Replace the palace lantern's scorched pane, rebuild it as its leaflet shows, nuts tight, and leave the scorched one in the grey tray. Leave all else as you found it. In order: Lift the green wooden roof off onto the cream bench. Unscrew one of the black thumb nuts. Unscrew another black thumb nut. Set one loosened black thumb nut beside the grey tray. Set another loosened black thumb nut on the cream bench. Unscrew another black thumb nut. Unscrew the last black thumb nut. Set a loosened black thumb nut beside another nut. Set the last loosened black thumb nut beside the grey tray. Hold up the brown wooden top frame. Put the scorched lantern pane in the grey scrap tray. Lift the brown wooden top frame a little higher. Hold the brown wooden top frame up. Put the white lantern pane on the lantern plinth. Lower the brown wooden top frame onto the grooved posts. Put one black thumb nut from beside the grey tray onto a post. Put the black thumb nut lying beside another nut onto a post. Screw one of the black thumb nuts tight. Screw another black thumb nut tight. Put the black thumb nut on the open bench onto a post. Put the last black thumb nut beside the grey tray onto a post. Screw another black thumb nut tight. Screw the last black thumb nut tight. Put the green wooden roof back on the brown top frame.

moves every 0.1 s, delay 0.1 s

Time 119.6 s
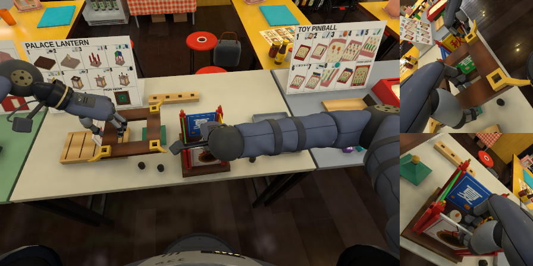C556 R506634327500600500486500599000t515539623i522552625m505552625r490540564l479539558e591582308 L436616329500600500401500486033t515477624i524429625m507429626r490457556l478458551e365559266 E500556

R500499500500501500500i496478488r500500497l501501498
Rt507542473l501501498
R500499499500500500500m498478485r500500497l500500498
hold
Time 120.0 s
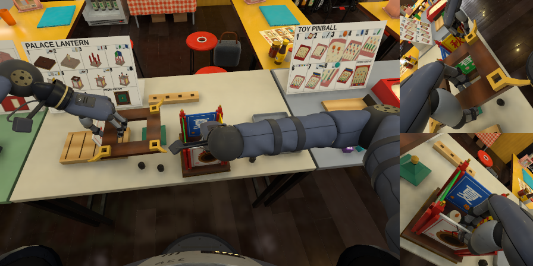C556 R506634327500600500487500599000t515539623i523552625m506552625r490540561l479540555e590582308 L436616329500600500401500486033t515477624i524429625m507429626r490457556l478458551e365559266 E500556

Ri495479488r500501497l500500498
hold
hold
Rr499501498l500501498
hold
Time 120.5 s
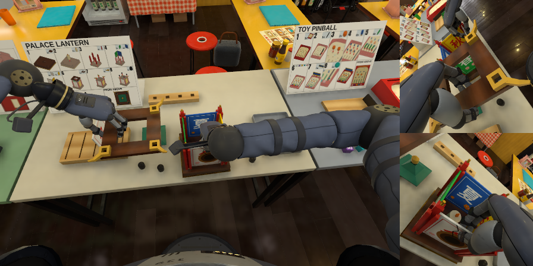C556 R506634327500600500487500599000t515540623i522552625m506552625r490541557l479541552e590582308 L436616329500600500401500486033t515477624i524429625m507429626r490457556l478458551e365559266 E500556

R501500500
Rr500501499l500501499
R501499499
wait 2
R500495500
